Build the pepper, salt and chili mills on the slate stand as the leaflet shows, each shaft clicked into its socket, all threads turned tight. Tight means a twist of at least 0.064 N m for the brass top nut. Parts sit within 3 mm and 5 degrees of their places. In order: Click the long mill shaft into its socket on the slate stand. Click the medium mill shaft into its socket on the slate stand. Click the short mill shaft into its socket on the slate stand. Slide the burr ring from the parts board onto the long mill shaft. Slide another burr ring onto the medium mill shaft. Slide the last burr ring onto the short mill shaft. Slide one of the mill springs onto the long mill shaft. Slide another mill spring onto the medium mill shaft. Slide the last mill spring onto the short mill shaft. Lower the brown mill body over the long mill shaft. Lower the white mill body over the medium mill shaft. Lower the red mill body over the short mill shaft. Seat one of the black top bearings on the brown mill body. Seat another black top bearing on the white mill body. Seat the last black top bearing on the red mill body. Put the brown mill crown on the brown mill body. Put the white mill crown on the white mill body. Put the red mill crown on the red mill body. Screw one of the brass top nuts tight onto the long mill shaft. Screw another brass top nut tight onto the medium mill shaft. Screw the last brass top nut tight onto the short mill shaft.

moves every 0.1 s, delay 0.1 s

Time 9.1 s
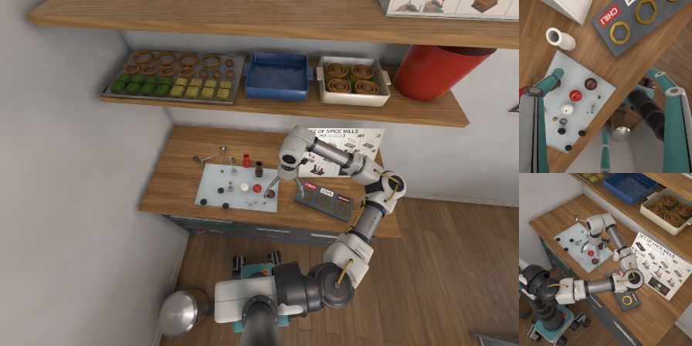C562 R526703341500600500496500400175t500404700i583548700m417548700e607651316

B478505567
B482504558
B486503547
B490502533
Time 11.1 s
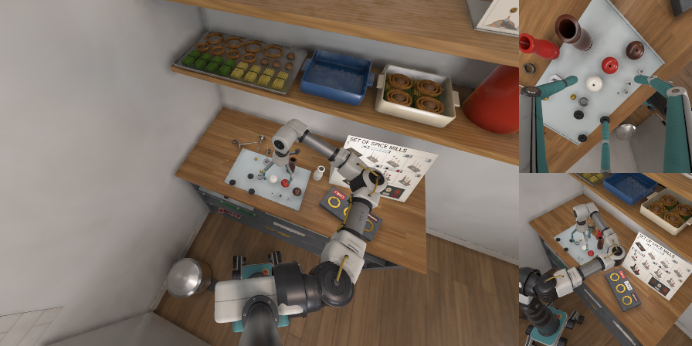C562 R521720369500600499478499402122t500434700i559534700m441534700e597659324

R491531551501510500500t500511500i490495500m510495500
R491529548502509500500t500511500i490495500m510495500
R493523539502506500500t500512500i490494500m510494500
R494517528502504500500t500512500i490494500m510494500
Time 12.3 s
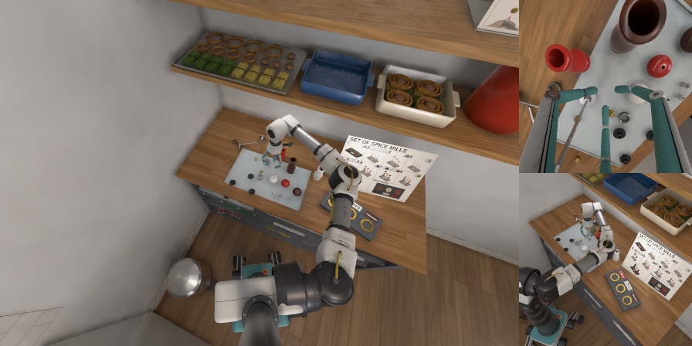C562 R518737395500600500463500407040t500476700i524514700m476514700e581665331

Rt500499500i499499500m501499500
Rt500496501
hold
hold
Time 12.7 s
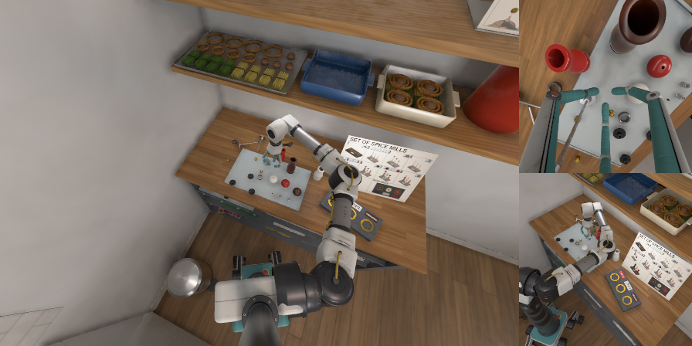C562 R518737395500600500463500407031t500477699i519511699m481511699e581665331

R493501506t500503499i496498499m504498499
R487503514t500508498i490495497m510495497
R481506520t500503499i497499499m503499499
R480507522500500499500t500498501i503502501m497502501
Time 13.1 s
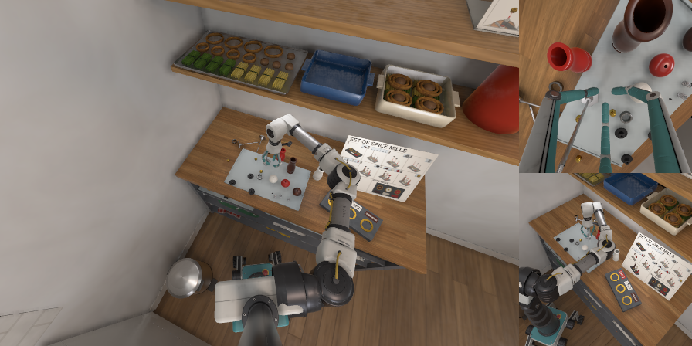C562 R516737397500600500463500407025t500480699i516509698m484509698e578665332

R482510519
R486512516
R491515509
R495515504
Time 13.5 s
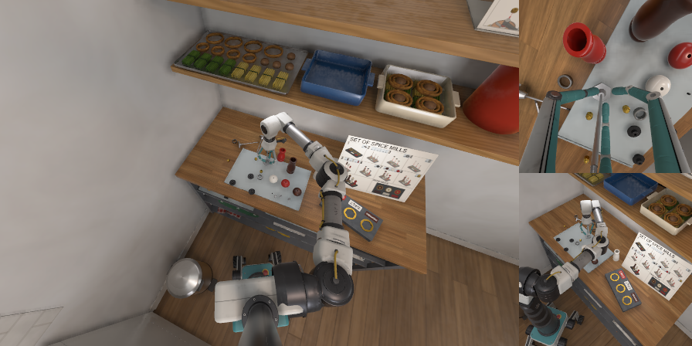C562 R511741404500600499463500407030t500479700i518511699m482511699e568666335

R498510500
hold
hold
hold
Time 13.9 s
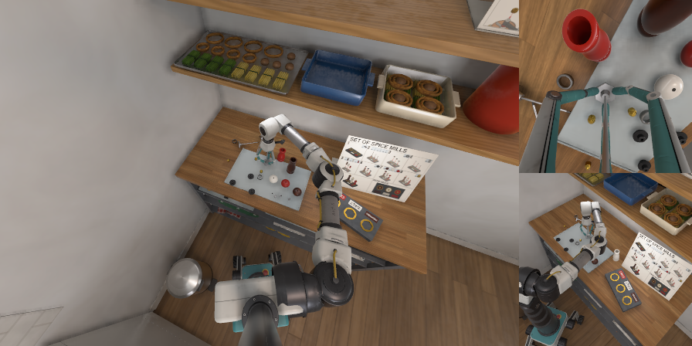C562 R510745405500600500463500407030t500479700i518511699m482511699e566668335

Rt500503500i498499500m502499500
Rt500505500i496498500m504498500
Rt500505500
Rt500505500i496498500m504498500
Rt500505500i497498500m503498500
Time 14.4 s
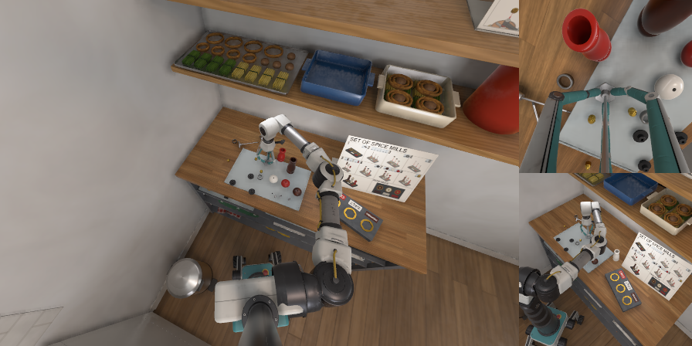C562 R510745405500600500463500407023t500483700i516509699m484509699e566668335

Rt500505500i497498500m503498500
Rt500501500i497498500m503498500
Ri496498500m504498500
Rt500504499i498498499m502498499
Rt500511496i490494496m510494496
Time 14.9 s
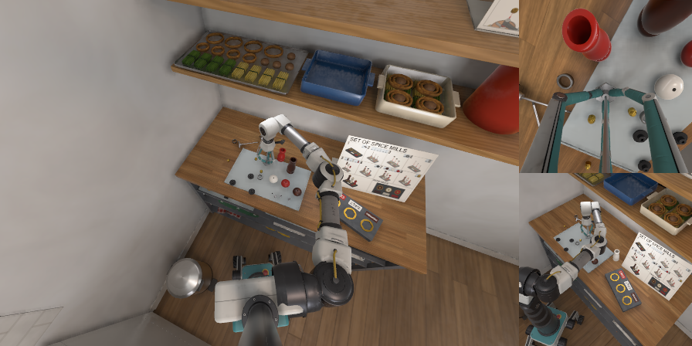C562 R510745405500600500463500407013t500488700i511507699m489507699e566668335

Rt500517494i483490492m517490492
Rt500517493i480488491m520488491
Rt500516494
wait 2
R499489499
R500478497500501500500
R503470490
R508469479500502500500
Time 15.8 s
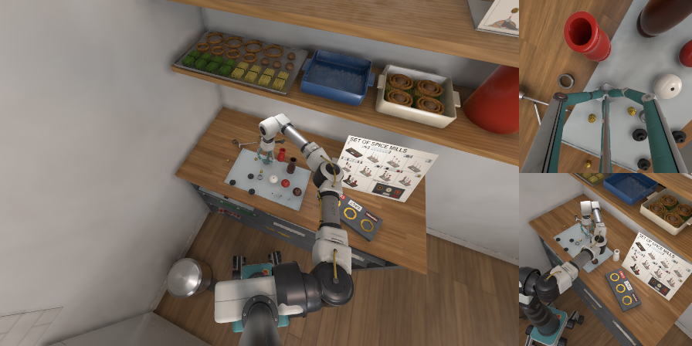C562 R510743405500600500463500407010t500490699i510507699m490506699e566667335

R517472464500503500500
R524475451500504500500
R530478442
R533481439499503500500
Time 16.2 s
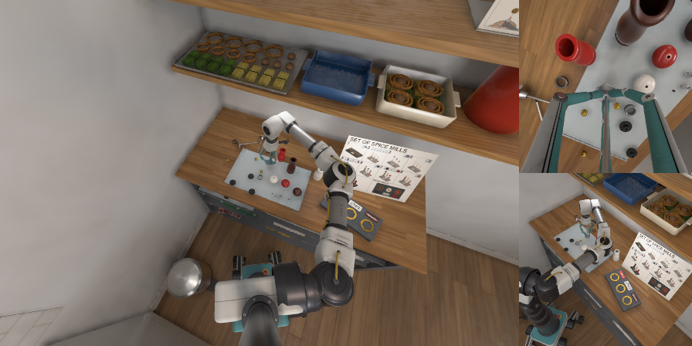C562 R515733395500600501460501409010t500490699i510507699m490506699e578663332

R536484439499504500500e558495470
R538486441499504500500e556495467
R542489442499504500500e555495463
R545490445499504500500
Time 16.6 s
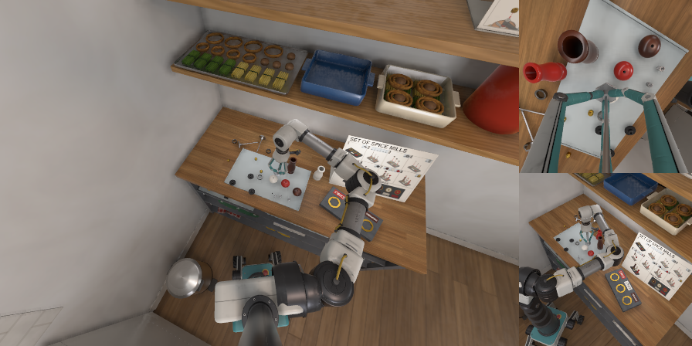C562 R524728378500600501456501410010t500490699i510507699m490506699e598662322

R549493448498504500500
R552495453499504500500
R556498457499504500500
R559500461499505500500
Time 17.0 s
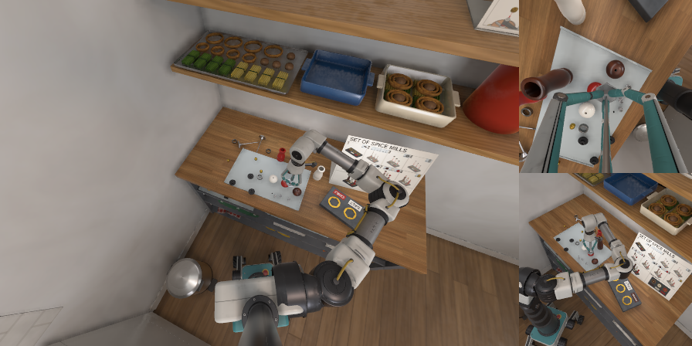C562 R542725358500600501452501412010t500490699i510507699m490506699e616660308

R561501464499505499500
R562502467499505499500
R562503469499505499500
R563503469499505500500
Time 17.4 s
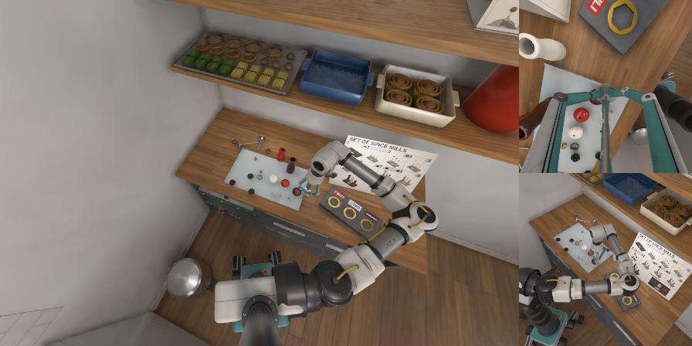C562 R560726347500600501447501415010t500490699i510507699m490506699e630659288

R563503468499505500500
R562502467500504500500
R561501465500504499500
R561500464500504499500t500514495m520489491
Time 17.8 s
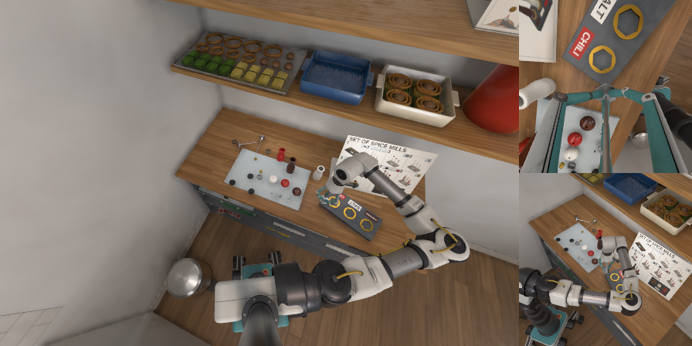C562 R584728335500600500442500419010t500490699i510507699m490506699e638656265

R560499462500504499500e506487431
R559499461500504500500
R558500460500503500500
R558501461500503500500
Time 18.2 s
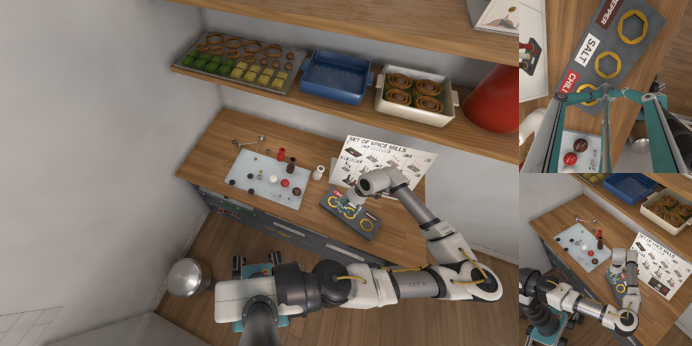C562 R605728323500600500438500421010t500490699i510507699m490507699e640651242

R557501463500503499500
R555501465500503499500e491493454
R545501472
R534502479
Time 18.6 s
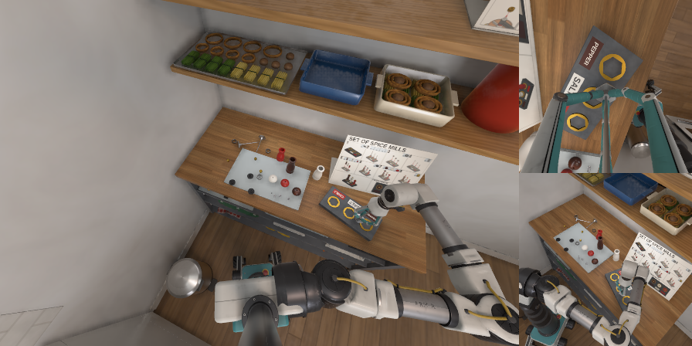C561 R624730311500600500436500424010t500490699i510507699m490507699e638647223

R519503488
R508503495
R502503499
R499503500
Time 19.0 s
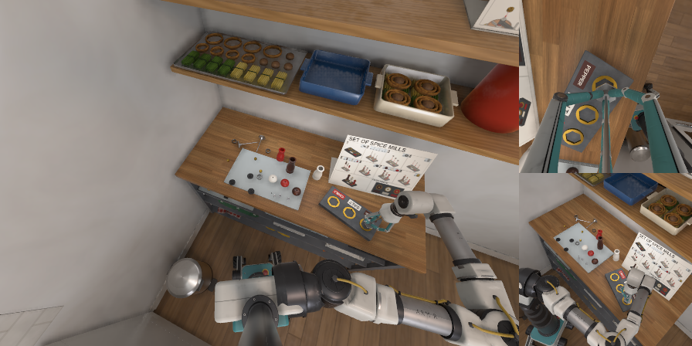C561 R633731306500600500435500424010t500490699i510507699m490507699e636647217

R499502500
R498502499
R499501499500501500500
hold
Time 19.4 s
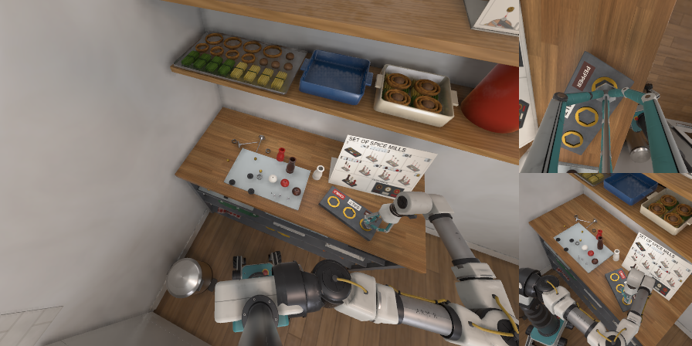C561 R634732306501600500435501424010t500490699i510507699m490507699e636646217

R499499500
Ri480488491
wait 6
R498498500
hold
hold
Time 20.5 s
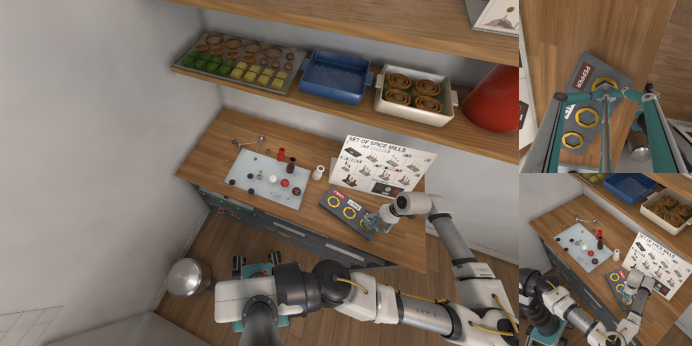C561 R634733306500600500434500425010t500490699i510507699m490507699e636646217

R500505501
R500512502
R500514502500501499500
R499512501500502499500
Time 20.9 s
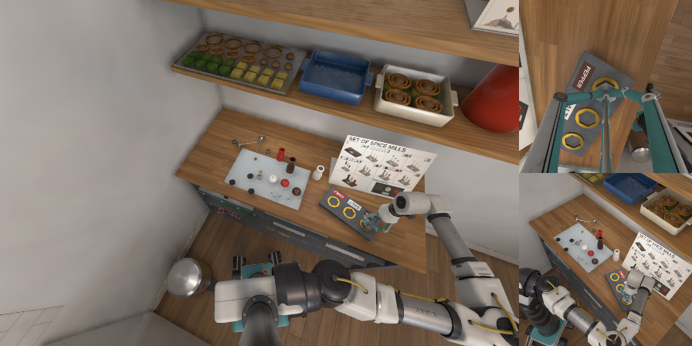C561 R634735306500600500434500425010t500490699i510506699m490507699e637647218

R499506500500503500500
R499503499500504500500
R499502499500505500500
R499503500500505500500
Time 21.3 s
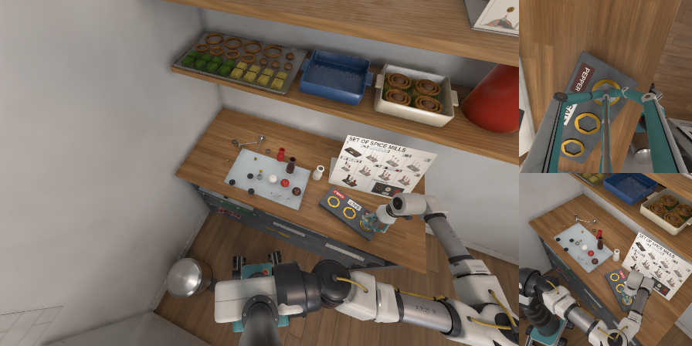C561 R634738306501600500433500426010t500490699i510506699m490507699e637647219

R498506500500504500500
R499510500e501505502
R499513499t500513496i479488490m519487491
R499517499
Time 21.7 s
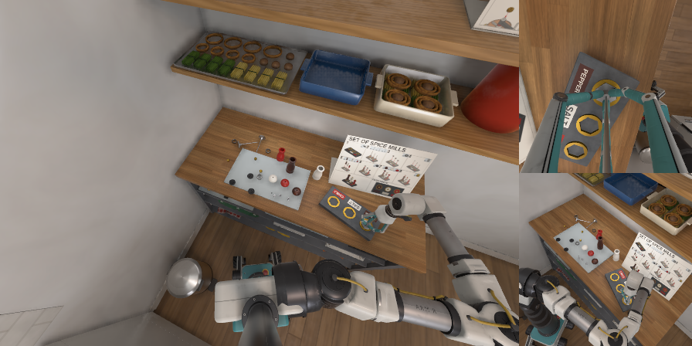C561 R634739307501600500429500430010t500490699i511506699m490507698e637647220

Rt500516494i480489492m518488492
R500516499
hold
hold
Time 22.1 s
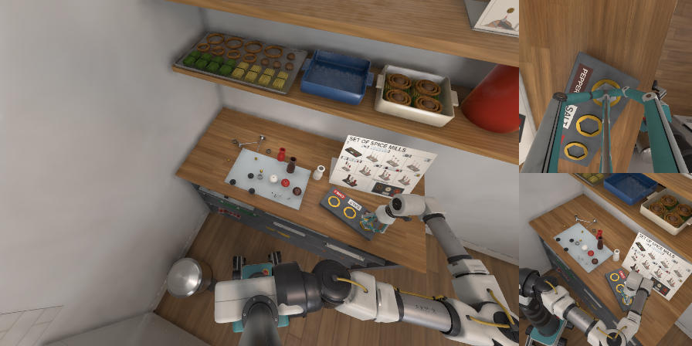C561 R635740308501600501428501430011t500490698i512506698m491507698e639647221

R499511499t500515495i481490493m516489493
R499507499t500513496i484491495m514491495
R499502499t500511496i486492495m512492495
R498498499t500510497i487493496m511492496
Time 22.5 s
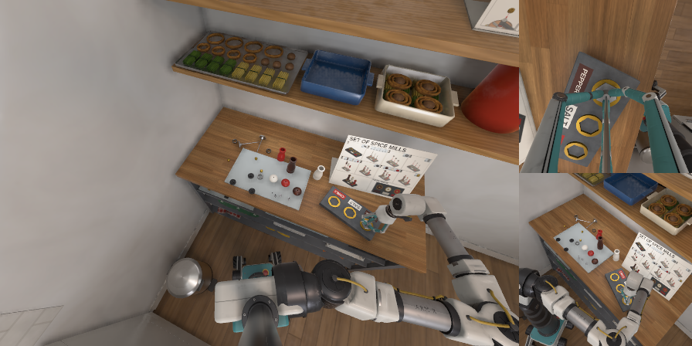C561 R636740308501600501428501430011t500490698i512506698m491507698e639647221

R498494499i488493496m510493496
R498492499t500509497i489494496
R498492499t500509497m510493496
Ri490494496
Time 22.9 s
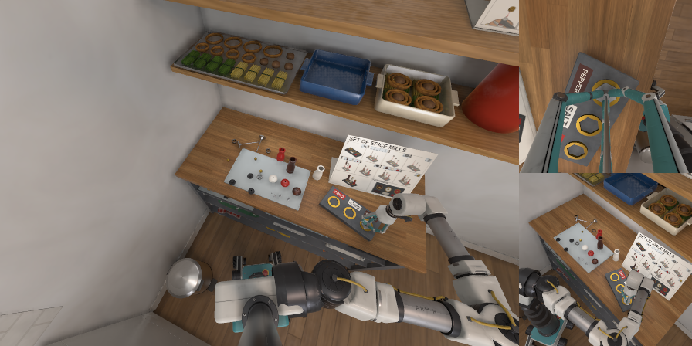C561 R634739306501600500428500430011t500490699i511506699m490507699e637647219

Rt500507498i491495497m510494497
Rt500503500i495497499m504497499
R498499499t500504499i494497498m505497498
Ri493497498
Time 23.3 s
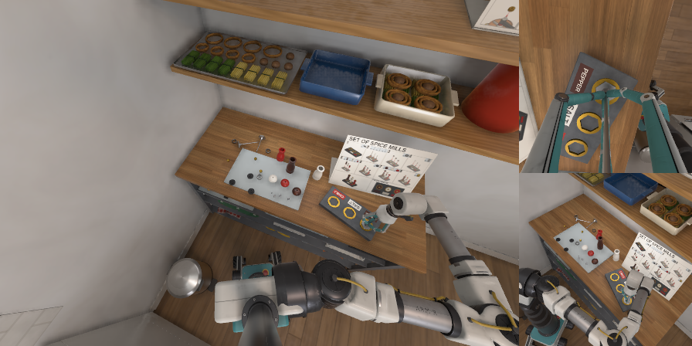C561 R634737306501600500428500430003t500493698i508504698m493504698e637646219

Rt500506499i492497498m507497498
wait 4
R498500499500501500500t500503499i496498499m503498499
Rt500500499i500499500m500499500
Rt500499500i501501500m499501500
R499499499t500498500i502501500m498501500
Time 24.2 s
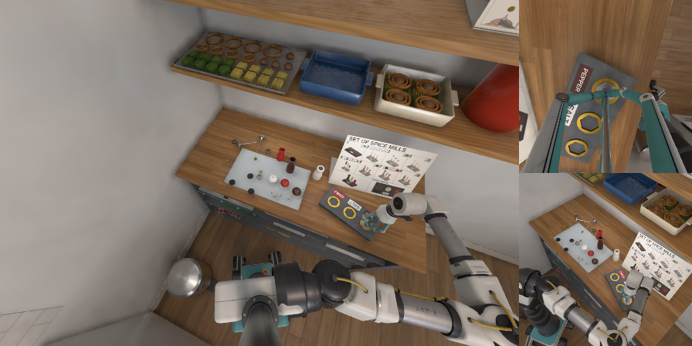C561 R633737306501600500428501431004t500492698i509503698m493503698e637646219

R499488499500499500500t500498500i502502500m497502500
R499475499t500497500i503502500m497502500
R499457500t500490501i508505501m492505501e499500495
R499445500i506505501e499500496
R499437500t500493501i504504501e500502499
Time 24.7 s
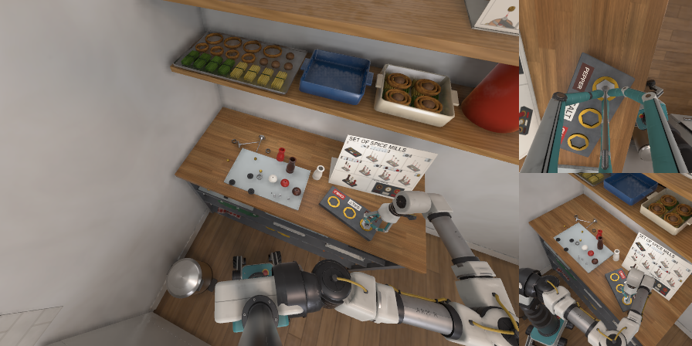C561 R633733306501600500428501430011t500489699i511505698m490505698e636646217

R499435499i502502500m498502500
R498438499t500499500
R496446500
R489459502500501500500m499500501
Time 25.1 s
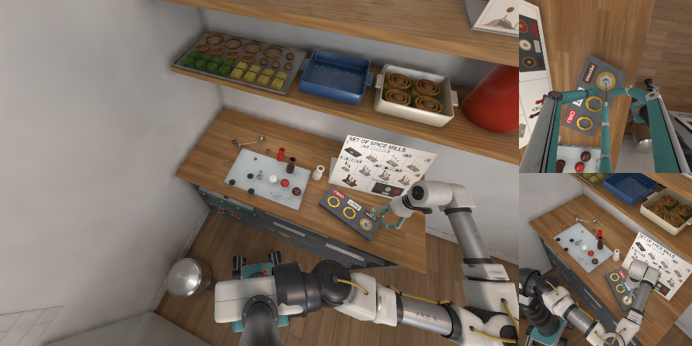C561 R634710306501600500428501430027t500480700i518510699m483510699e636646217

R481472505500502500500
R467488510500503500500e502491516
R456500515499504500500e504493523
R448511520499504500500e506499530
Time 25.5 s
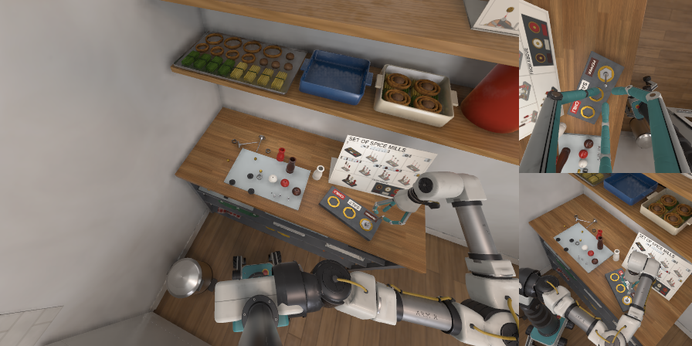C561 R628699308501600501427501431028t500480700i518510699m482510700e637645221

R444517524500504501500
R445522527500505501500
R445526528500505501500
R447528528500505500500
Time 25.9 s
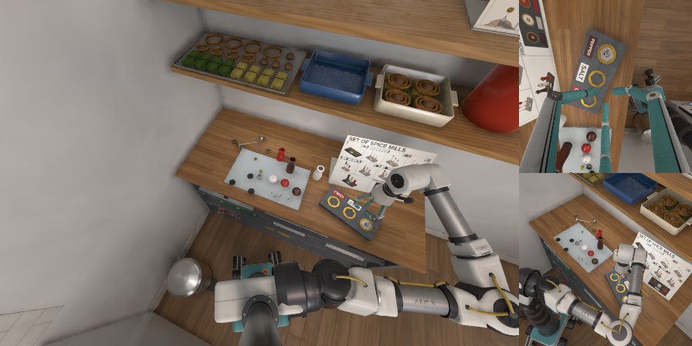C561 R611704316501600500424500435028t500480700i518510699m482510700e639645233

R448530527501504500500
R450530525501504500500
R453529523501503501500
R462524519500503501500
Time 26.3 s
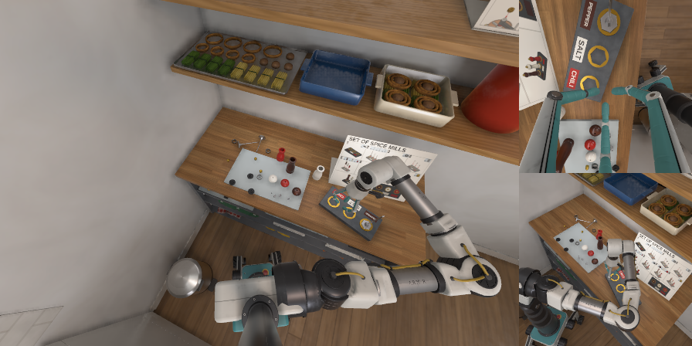C561 R594714325501600500420501439028t500480700i518510699m482510700e640650251

R471517514
R484509507
R492503502
R497500500501500500500
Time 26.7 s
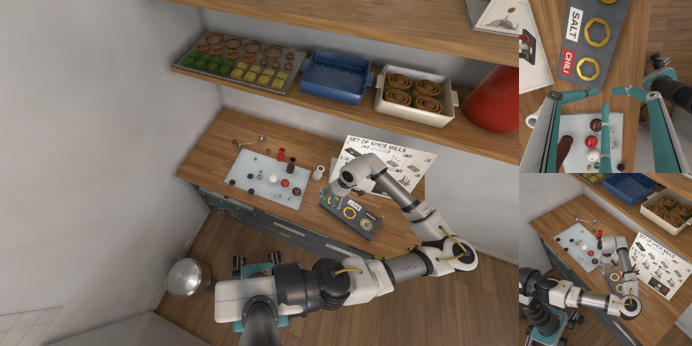C562 R583721331500600499419500442028t500480700i518510699m482510700e639655263

R499499499
hold
hold
hold
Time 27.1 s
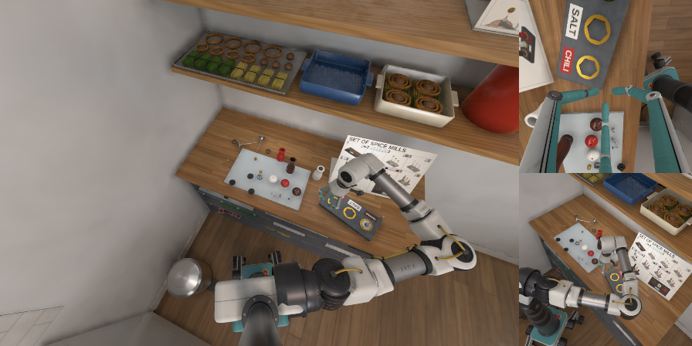C562 R583722331500600500419500442028t500480700i518510699m482510700e639655263

B500500501
B500499506
B500497516
B501494528
B502492540
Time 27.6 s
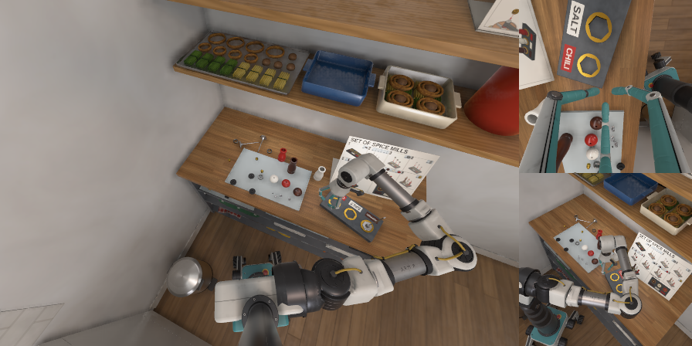C561 R583722331500600500419500442028t500480700i518510699m482510700e639655263

B502490550
B502488559
B502487567
B503486574
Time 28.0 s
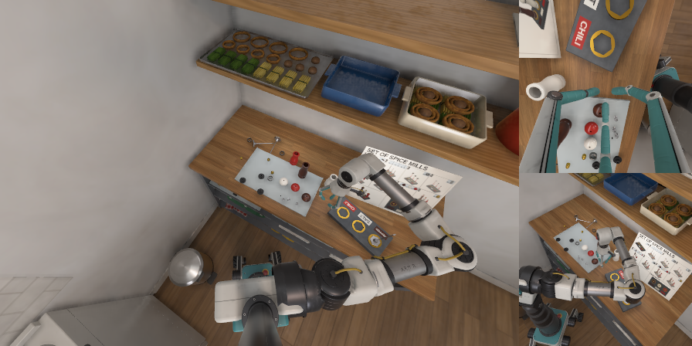C561 R583722331500600500419500442028t500480700i518510699m482510700e639655263

B504485579
B504484582
B504485583
B504485582
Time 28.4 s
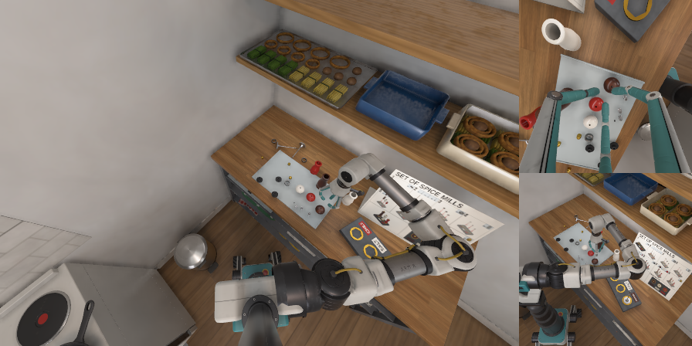C562 R583722331500600500419500442028t500480700i518510699m482510700e639655263

B503485578
B503486574
R499498498 B503487568
B503488560
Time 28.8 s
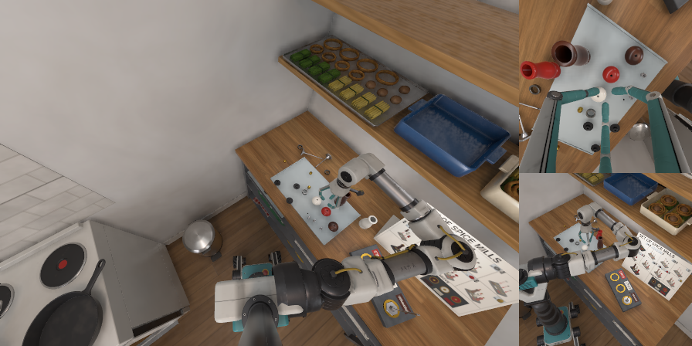C562 R582722331500600500419500442028t500480700i518510699m482510700e638655267

B502490551
B501493540
B501495529
B500497517
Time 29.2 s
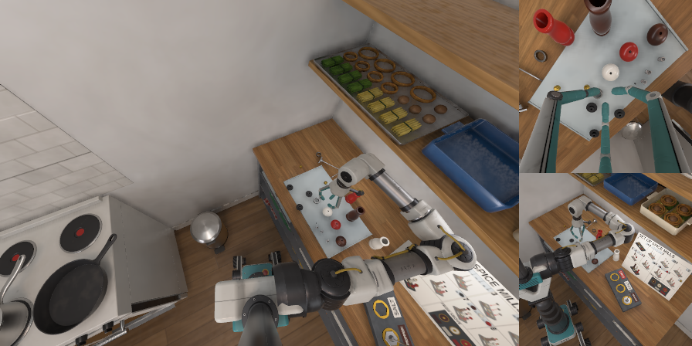C562 R582722331500600500419500442028t500480700i518510699m482510700e638655263

hold
hold
hold
hold
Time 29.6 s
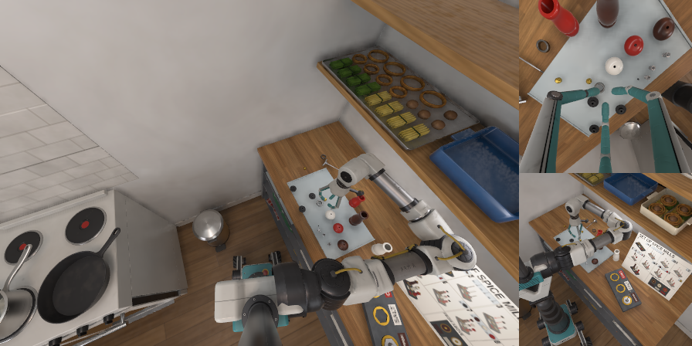C562 R582722331500600500419500442028t500480700i518510699m482510700e638655263

hold
R502501510
R504504523
R507508539500501500500
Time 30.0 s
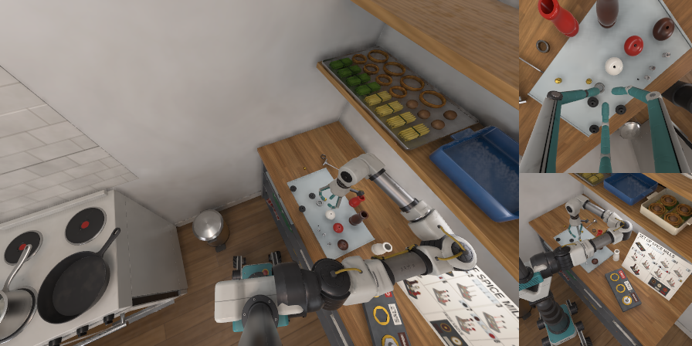C562 R583722331500600500419500442028t500480700i518510699m482510700e639655263

R509511550500502500500
R511511557500503500500
R513509560
R513507561501503499500
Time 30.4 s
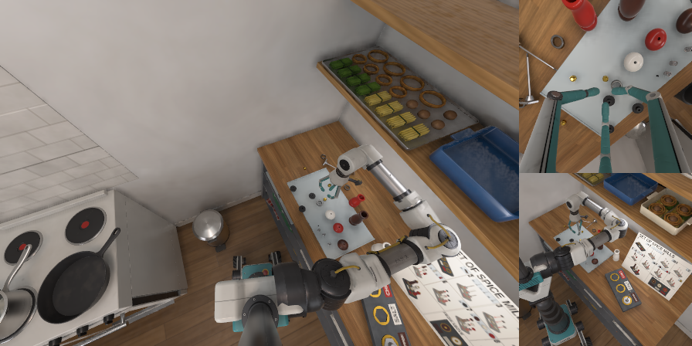C562 R586725347500600499418499443028t500480700i518510699m482510700e635660274

R514506561501503499500
R514505561501503499500
R514504561501503500500
R514504562501503500500e472504543
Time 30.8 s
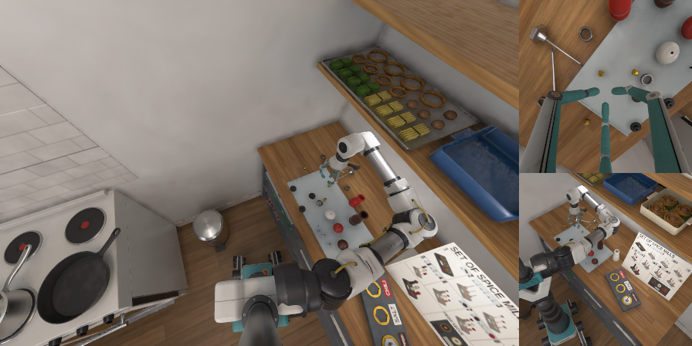C562 R591728365500600499416499446028t500480700i518510699m482510700e629665288

R513505561502503499500
R513507559502503499500
R511508554
R509508544501502499500
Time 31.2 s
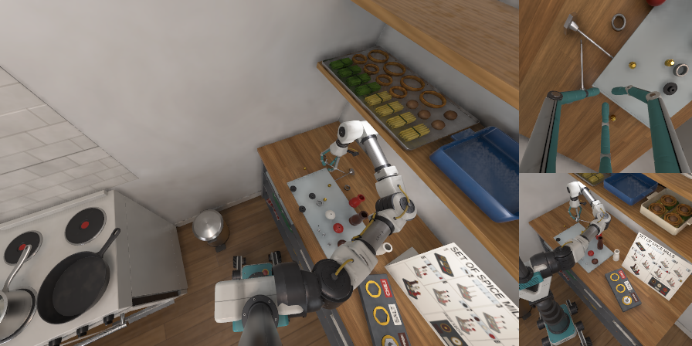C562 R596730389499600499414499449028t500480700i518510699m482510700e619666303

R506507532
R503504517
hold
hold
